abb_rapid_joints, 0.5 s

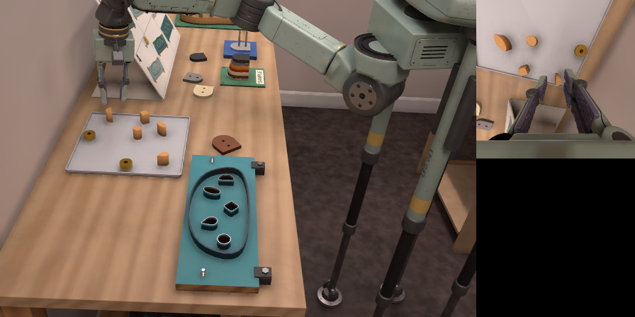R joints 50 105 -79 76 -81 99 -69, 821 -106 94, 10 -1 -100, 99 13 10, 30. Torso joints 585. Base. Camera 740 936 687, -17 -78 -60, -98 17 6
MoveAbsJ [49.9,105.4,-79.4,75.8,-80.6,99.0,-69.3], vmax, fine, tool0;
g_MoveTo 30.5;
Set_torso [585.3];
Set_base [0.0,0.0,0.0];

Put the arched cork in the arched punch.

MoveAbsJ [45.3,103.2,-83.4,64.3,-80.9,101.5,-74.7], vmax, fine, tool0;
Set_base [-0.2,-0.1,0.0];
